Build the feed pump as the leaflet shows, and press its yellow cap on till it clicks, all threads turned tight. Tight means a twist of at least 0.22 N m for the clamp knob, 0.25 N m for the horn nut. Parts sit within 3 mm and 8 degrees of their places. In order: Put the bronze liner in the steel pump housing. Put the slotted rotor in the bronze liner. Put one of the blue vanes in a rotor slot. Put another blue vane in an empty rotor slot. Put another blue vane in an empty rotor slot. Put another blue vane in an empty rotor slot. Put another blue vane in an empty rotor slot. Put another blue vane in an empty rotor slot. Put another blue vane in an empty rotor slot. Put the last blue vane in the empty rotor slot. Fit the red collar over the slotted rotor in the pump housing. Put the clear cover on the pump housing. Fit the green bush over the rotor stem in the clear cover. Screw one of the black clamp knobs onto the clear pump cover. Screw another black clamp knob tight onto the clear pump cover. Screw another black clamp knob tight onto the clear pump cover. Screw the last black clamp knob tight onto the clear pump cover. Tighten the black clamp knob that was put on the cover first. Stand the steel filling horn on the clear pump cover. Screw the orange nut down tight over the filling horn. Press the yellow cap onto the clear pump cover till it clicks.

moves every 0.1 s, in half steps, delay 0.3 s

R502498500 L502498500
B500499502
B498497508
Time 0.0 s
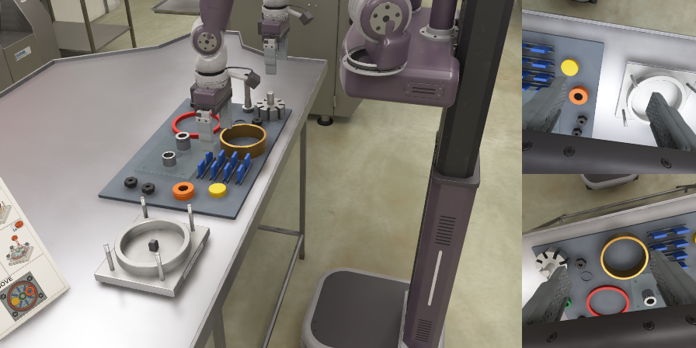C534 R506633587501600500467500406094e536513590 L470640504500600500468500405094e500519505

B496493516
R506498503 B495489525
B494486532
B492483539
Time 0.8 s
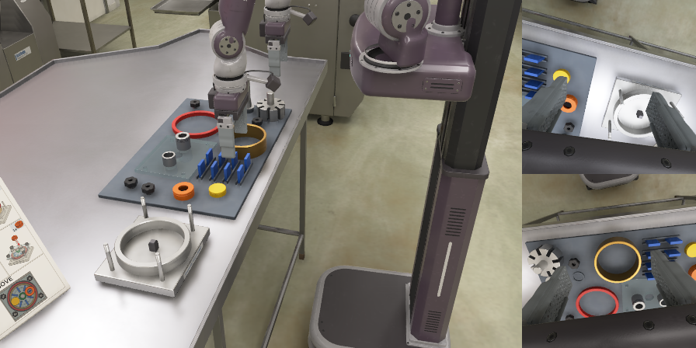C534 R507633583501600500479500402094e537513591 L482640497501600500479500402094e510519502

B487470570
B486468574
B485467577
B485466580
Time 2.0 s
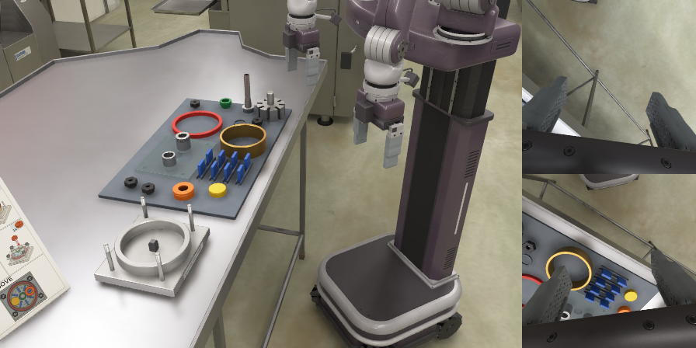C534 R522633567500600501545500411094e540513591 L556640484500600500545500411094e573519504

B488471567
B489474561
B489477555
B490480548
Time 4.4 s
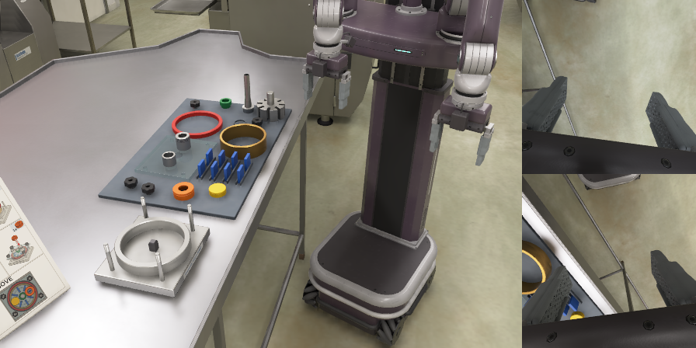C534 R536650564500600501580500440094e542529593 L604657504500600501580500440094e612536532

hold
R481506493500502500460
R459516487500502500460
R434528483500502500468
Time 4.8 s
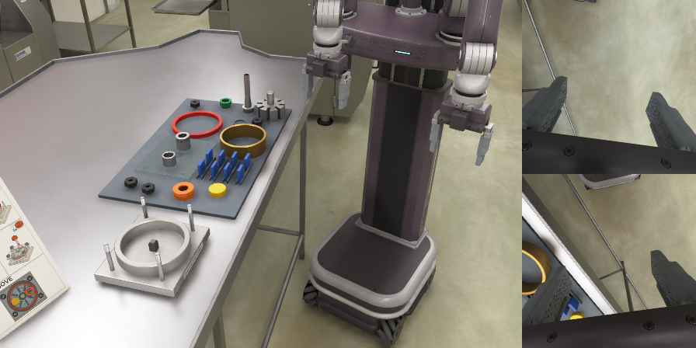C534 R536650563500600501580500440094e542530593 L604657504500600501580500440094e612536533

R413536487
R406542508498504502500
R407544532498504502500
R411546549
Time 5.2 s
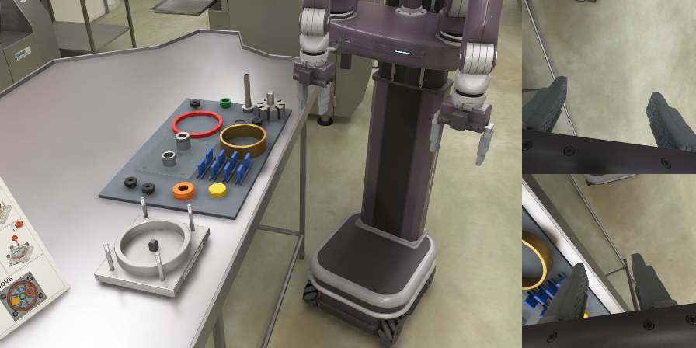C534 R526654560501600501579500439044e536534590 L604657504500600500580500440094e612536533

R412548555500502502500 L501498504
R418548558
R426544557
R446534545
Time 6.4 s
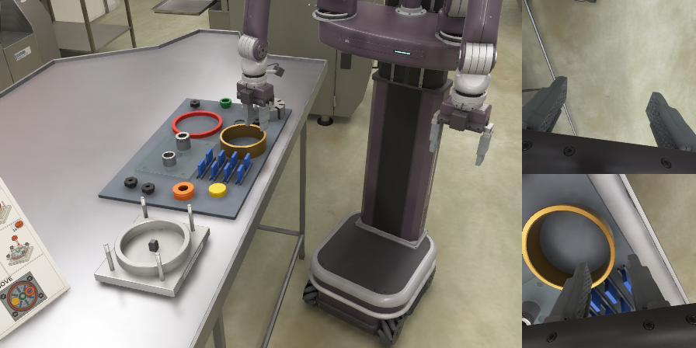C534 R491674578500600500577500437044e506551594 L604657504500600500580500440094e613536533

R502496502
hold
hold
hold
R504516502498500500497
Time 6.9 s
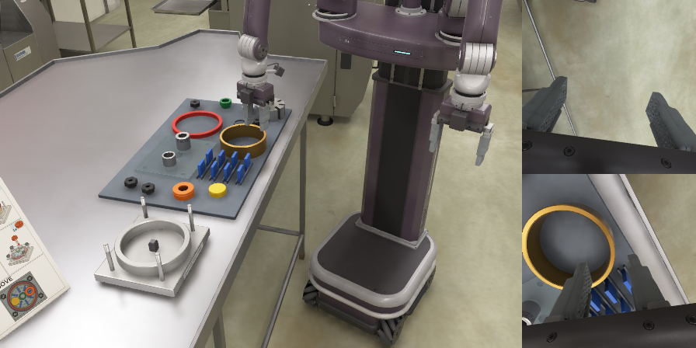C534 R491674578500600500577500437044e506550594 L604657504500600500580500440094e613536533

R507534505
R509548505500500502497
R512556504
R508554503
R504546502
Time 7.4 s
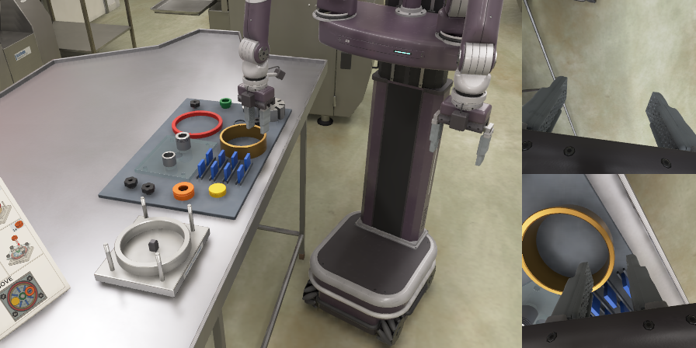C534 R491678578501600500577500437041e505553593 L604657504500600500580500440094e613536533

R502538502
R502530502
R500516502
hold
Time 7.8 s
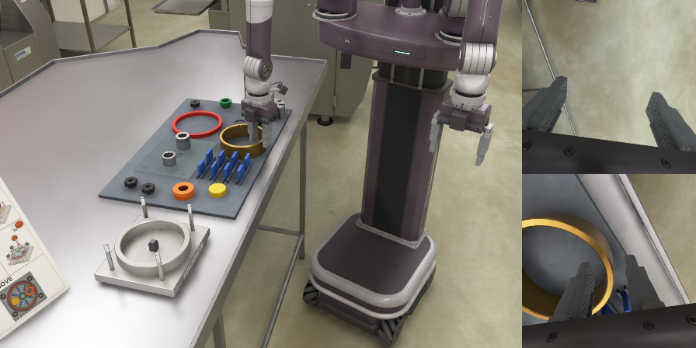C534 R493689579500600500577500437039e503564589 L604657504500600500580500440094e613536533

hold
R502498502500500500462
hold
hold
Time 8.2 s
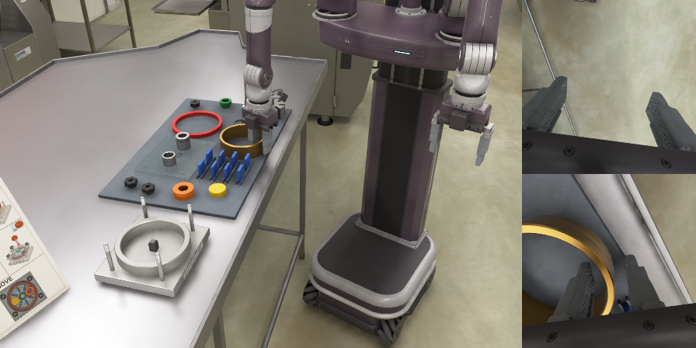C534 R493694579500600500577500437039e502568589 L604657504500600500580500440094e613536533

hold
hold
hold
R502490502
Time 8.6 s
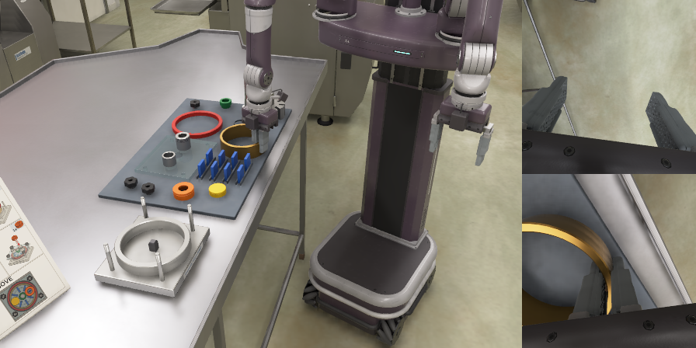C534 R493694579500600500578500437012e502568589 L604657504500600500580500440094e613536533

R502480502
R500464500
R498448498500500500500
R486426482500490502500
R474416468502480502500
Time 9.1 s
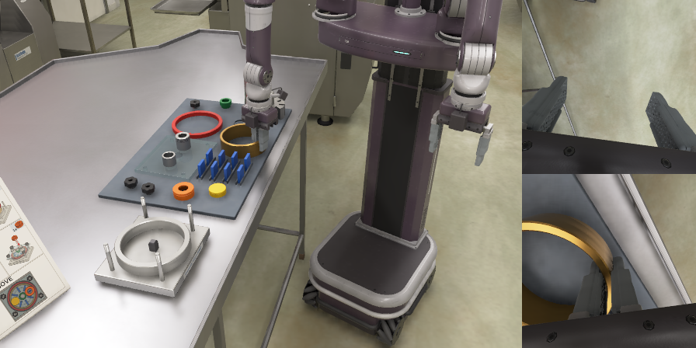C534 R493692579500600500578500437012e502566589 L604657504500600501580500440094e613536533

R462418453501472504500
R455436444501468504500
R452456437501464504500
R451468439501464506500
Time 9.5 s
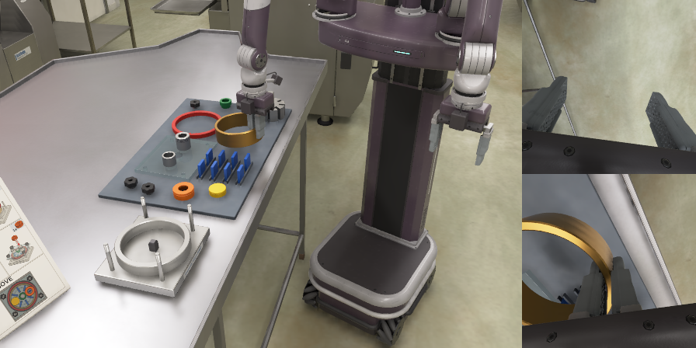C534 R490678574502600500583498445012e504556591 L604657504500600500580500440094e613536533

R451468439501466508500
R453468440501468506500
R455470442499468506500
R457472446499470508500
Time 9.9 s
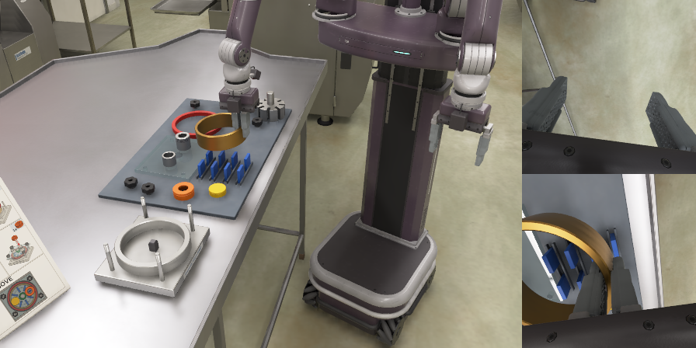C534 R480671560503600500595497469012e504555590 L604657504500600500580500440094e613536533

R467474457499478508500
R478478471499486506500
R490484487499492506500
hold
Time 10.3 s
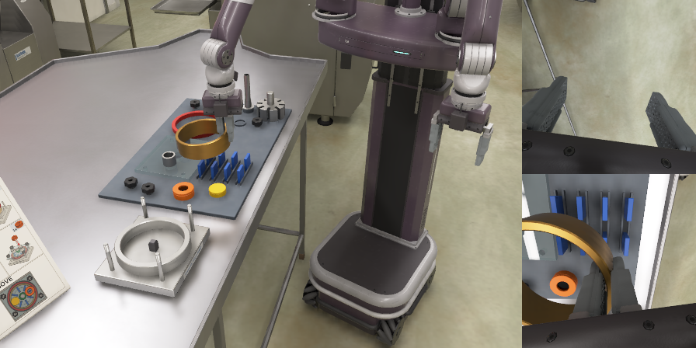C534 R470666548503600501600497493012e503560586 L604657504500600500580500440094e613536533

hold
hold
hold
B502501501
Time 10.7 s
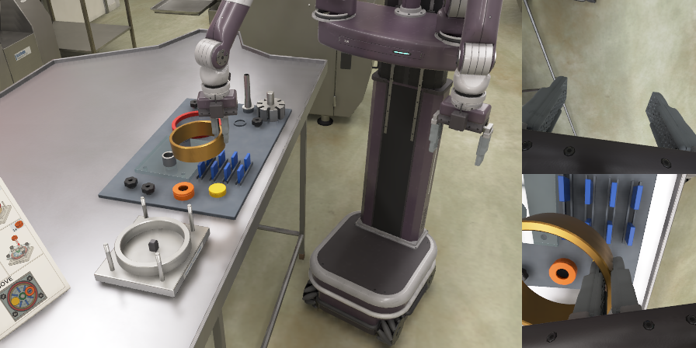C534 R468665545503600500600497498012e502563585 L604657504500600500580500440094e613536533

B509503501
R500490500501500508500 B520507500
B530512500
R497496492 B539515500
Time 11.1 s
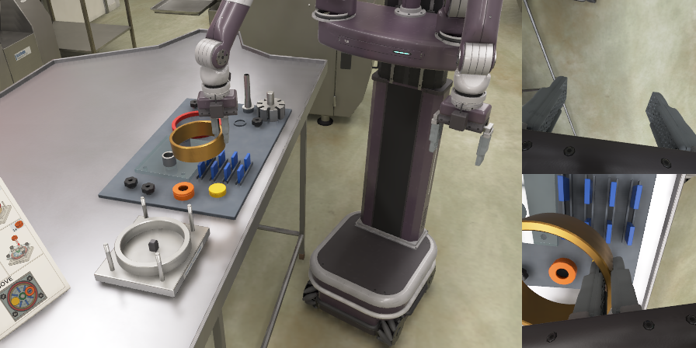C534 R468665544503600500600497498012e502563585 L604656504500600500580500441094e613536533

R499494494499500506500 B546518500
B552520500
R502490502501500508500 B556522500
B557522500
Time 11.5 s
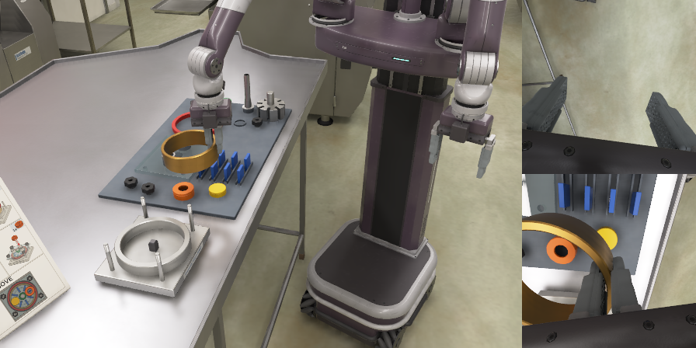C534 R464665529502600500600498498012e499563572 L599657489500600500580500441094e609536520

B557522500
B555521500
B551520500
B545518501
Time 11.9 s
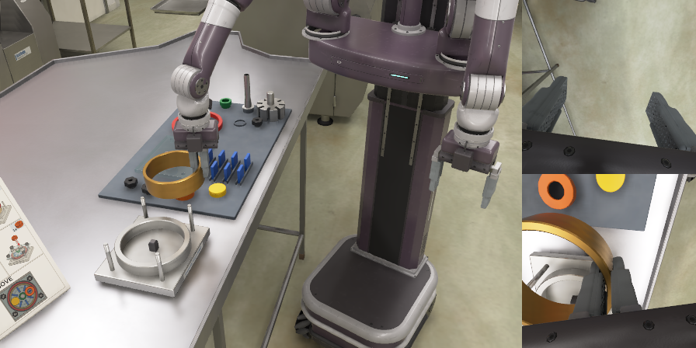C534 R457666504500600501600500498012e492562547 L593657464500600501580500441094e602536496

B538515501
B529511500
B519507500
B509503500
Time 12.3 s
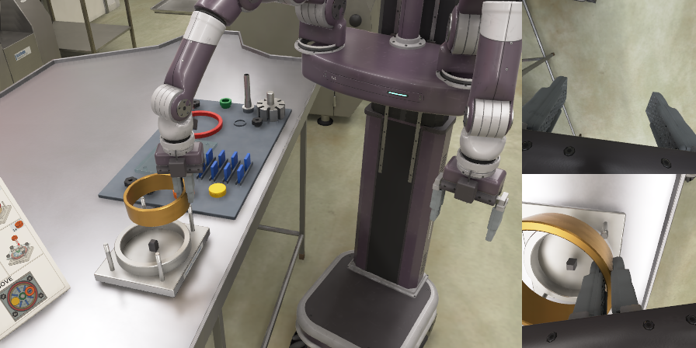C534 R451666481500600501600500498012e486562524 L587657441500600501581500441094e596536472

hold
hold
hold
hold
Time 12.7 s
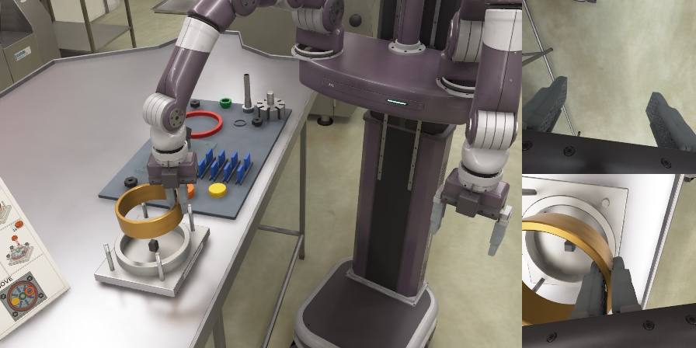C534 R449666474500600501600500498012e484562515 L585657434500600501581500441094e594536463

hold
hold
hold
hold
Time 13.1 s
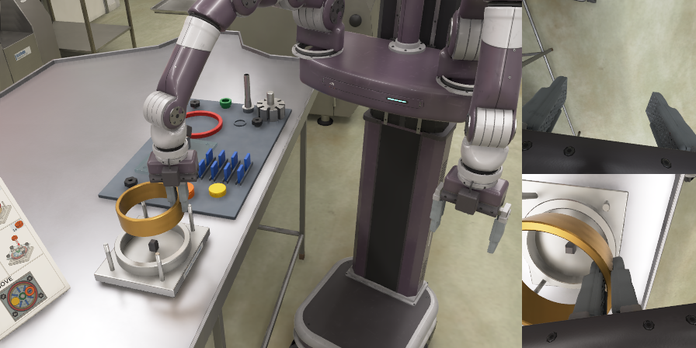C534 R449666475500600501600500498012e483562515 L585657435500600500581500441094e594536463

R499504504
R496524503
R494544501
R492550501499502506500
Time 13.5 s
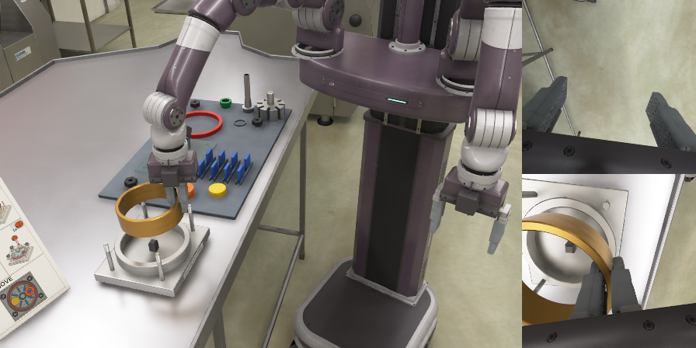C534 R449666475500600500600500498012e484562515 L585657435500600500581500441094e594536463

R496542503
R498526504
R500508502
hold
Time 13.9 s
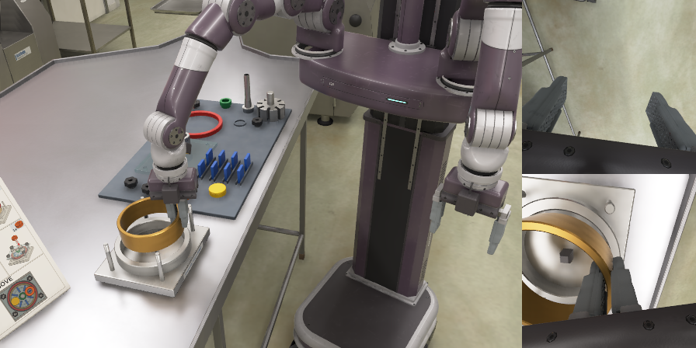C534 R448677475501600500600499498012e481571513 L585657434500600501581500441094e594536463

hold
hold
hold
hold
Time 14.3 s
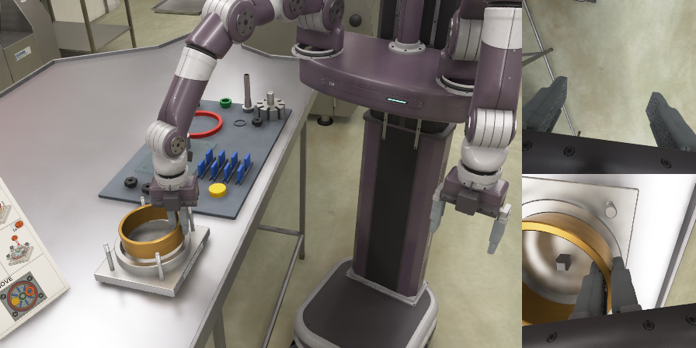C534 R448681475500600500600500498012e481575513 L585657434500600500581500441094e594536463

R500488502
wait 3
R498492502499500510500
R494496501498500514500
R496500499500500514500
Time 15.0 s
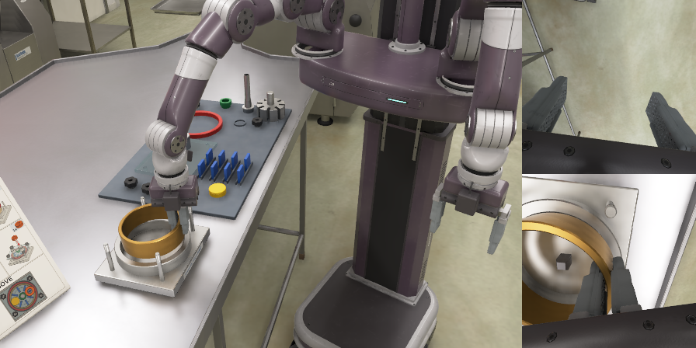C534 R448681475500600500600500498012e481574513 L585657434500600500581500441094e594536463

R500502502501500510500
R500502502
R500500502
R500500502
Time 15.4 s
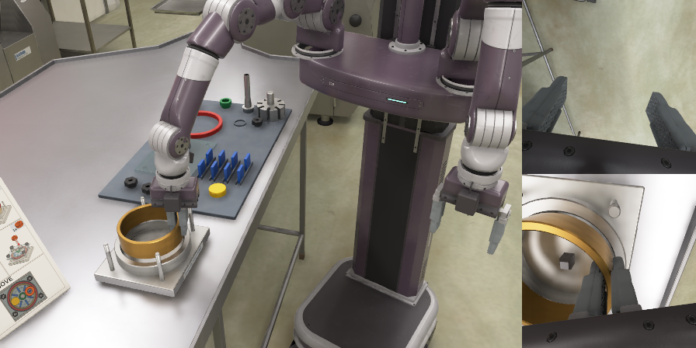C534 R447682475496600500600504497012e482575512 L585657434500600500581500441094e594536463

R500500500
R502502502
R500500502
R500498502
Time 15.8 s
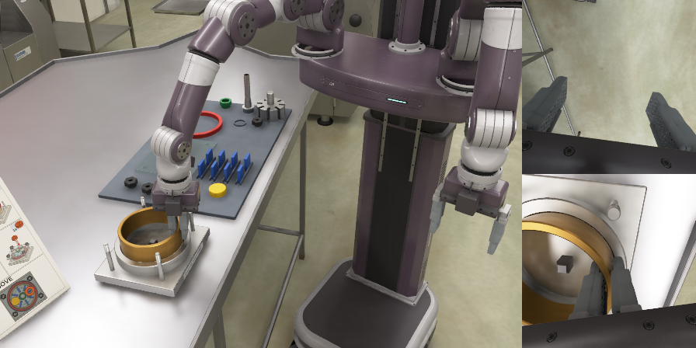C534 R447684475495600500600505498012e481576512 L585657434500600501581500441094e594536463

R500496502
hold
hold
R500498502500500502516
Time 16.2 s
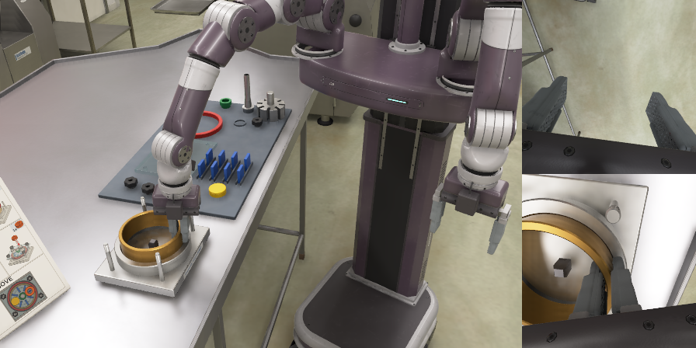C534 R447687475495600500600505498012e481579512 L585657434500600501581500441094e594536463

hold
hold
hold
R502496502
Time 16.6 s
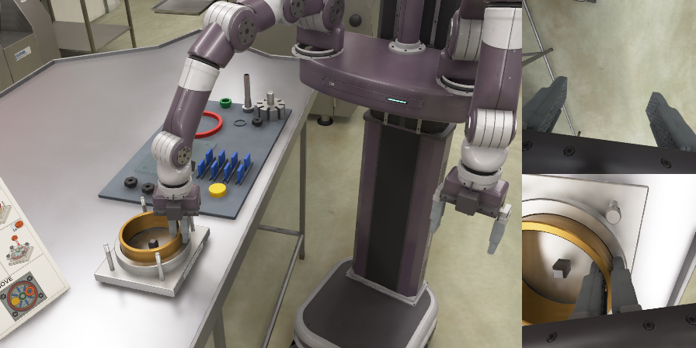C534 R447687475496600500600503498012e481579512 L585657434500600500581500441094e594536463

R502478502
R503456506500504500500
R511434522500510498500
R519432541500518498526
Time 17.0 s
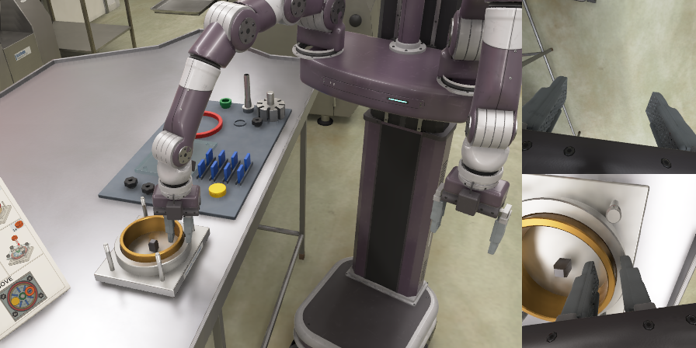C534 R447686475495600500600505498028e481579512 L585657434500600501581500441094e593536463

R527452558500528498500
R531476569501536496500
R533488571501538494500
R533492571501538496500
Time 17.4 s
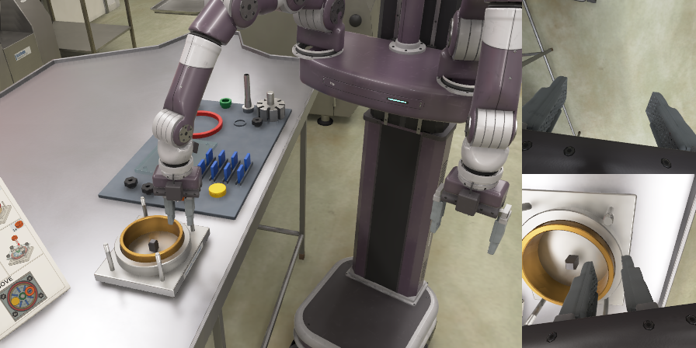C534 R449675479495600500599505490046e483566515 L585657434500600501581500441094e593536463

R533492571501538496500
R533492571501538496500
R532492567501536496500
R529492560501532496500
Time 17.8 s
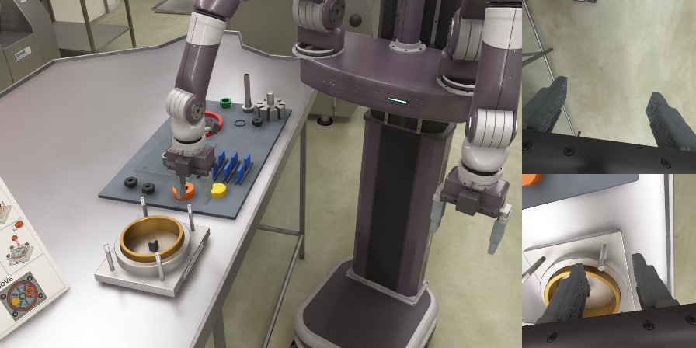C534 R456671493497600500593503464054e484555521 L585657434500600501581500441094e593536463

R522494545500526498500
R514496530500516498500
R506496515500508498500
hold
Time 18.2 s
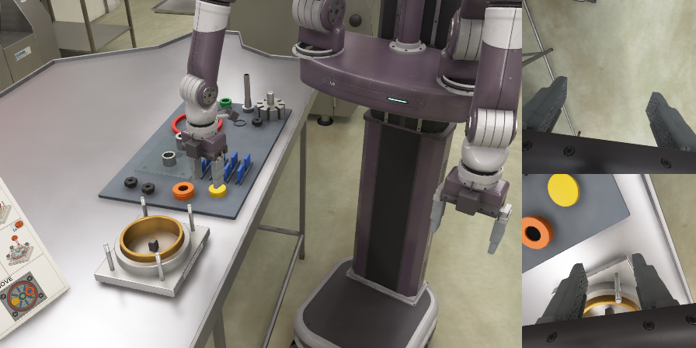C534 R462669507500600500580501440054e484549527 L585657434500600501581500441094e593536463

R502498502500500500500
hold
hold
hold
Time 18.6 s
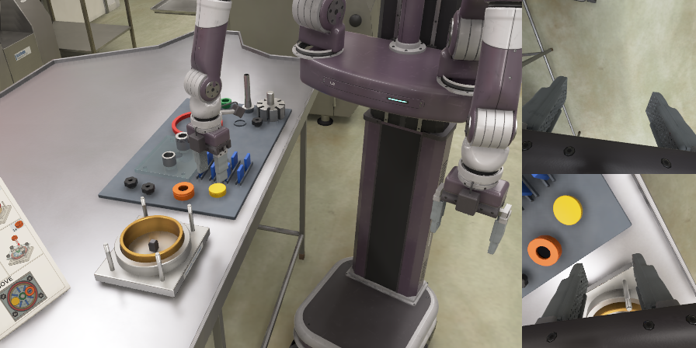C534 R464669511500600500575500434054e484547529 L585657434500600501581500441094e593536463

hold
R502500500
hold
R502500502
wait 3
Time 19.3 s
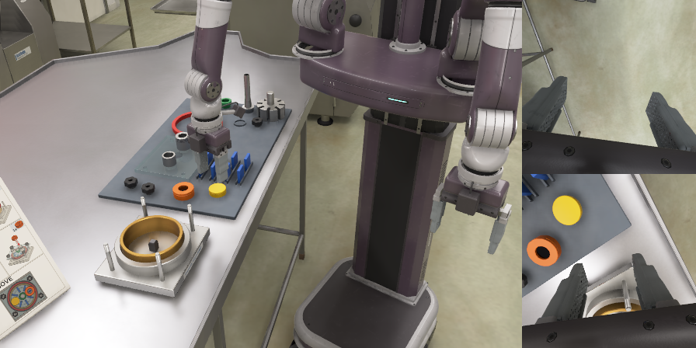C534 R464669511500600500575500434054e485547529 L585657434500600500581500441094e593536463

B498499500
B492497500
B484494500
B476491500
B469489499
B463487499
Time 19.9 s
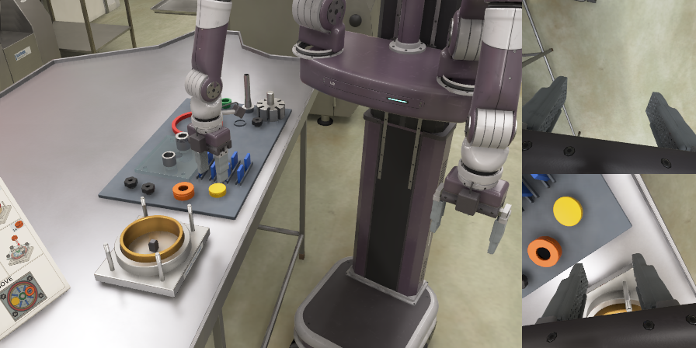C534 R465669512500600500575500434054e485547531 L585657435500600501581500441094e594536464

B457484500
B452482500
B447481499
B442479499
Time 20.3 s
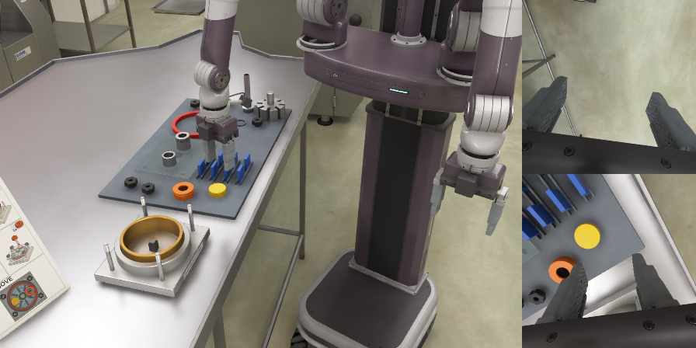C534 R469669526500600500575500434054e489547544 L589657449500600501580500441094e598536478

B438477499
B436477499
B435476499
B434476500
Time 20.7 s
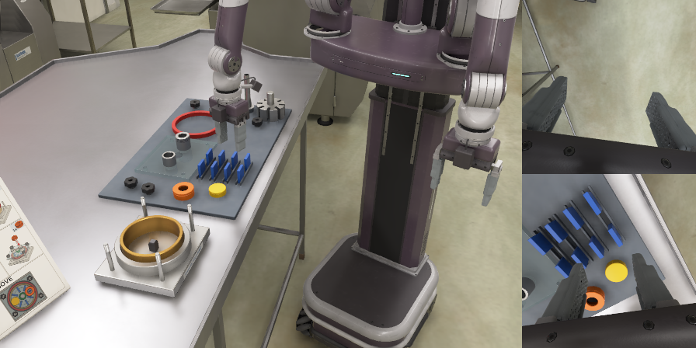C534 R475669549500600500575500434054e496547568 L596657472500600501580500440094e604536501

B433476500
B434476499
B437477499
B439478499
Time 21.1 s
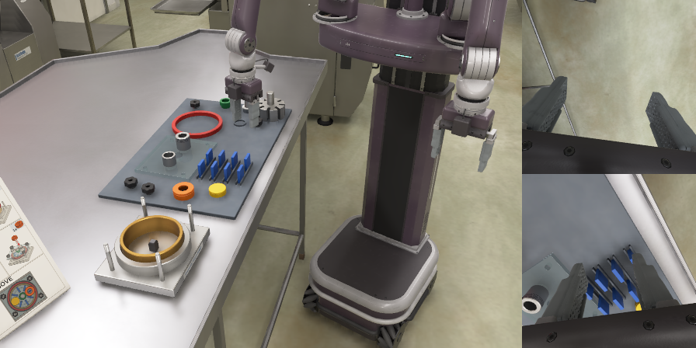C534 R484669579500600500575500434054e504547597 L604657502500600500580500440094e613536530

B443479499
B447480499
B451482500
B457484500
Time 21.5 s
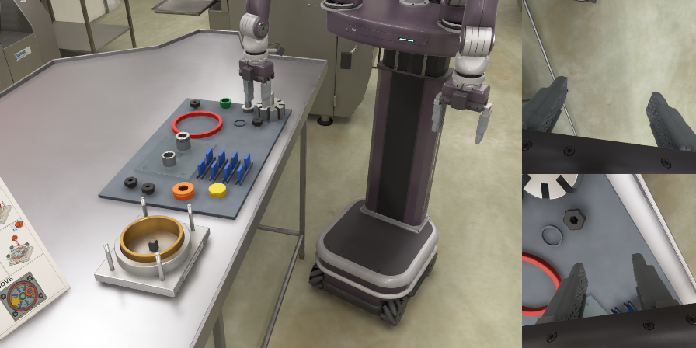C534 R493669608500600500575500434054e513548626 L613656531500600500580500440094e621536559

B463486500
B470489499
B477492499
B484495500
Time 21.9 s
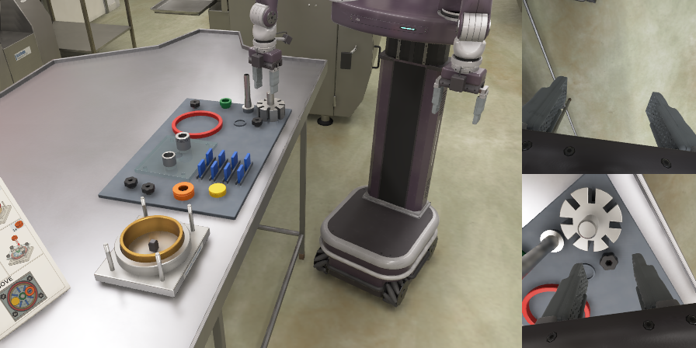C534 R499669630500600500575500434054e519548648 L619656553500600500580500440094e628536581

B492497500
hold
hold
hold
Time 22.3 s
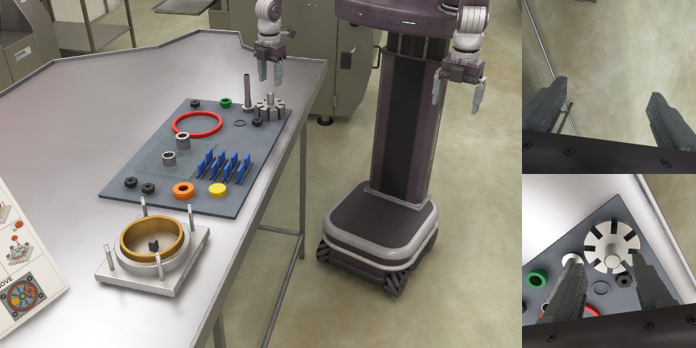C534 R502669641500600500575500433054e523548659 L622656564500600500580500440094e631536591

hold
hold
R501514496500500500495
R498534486500500500494
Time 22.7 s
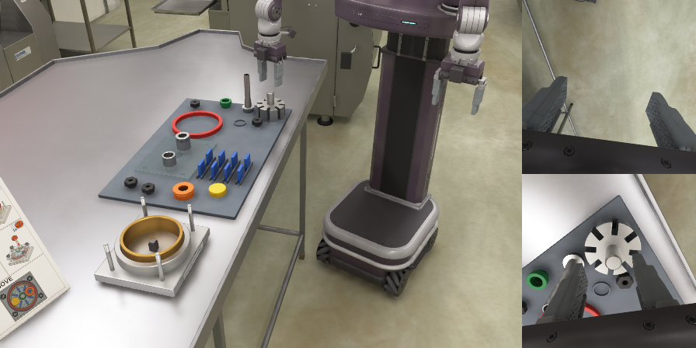C534 R502669641500600500575500433054e523548659 L622657563500600501580500440094e631536592

R498544488
R499546494
R500542500
R502534502
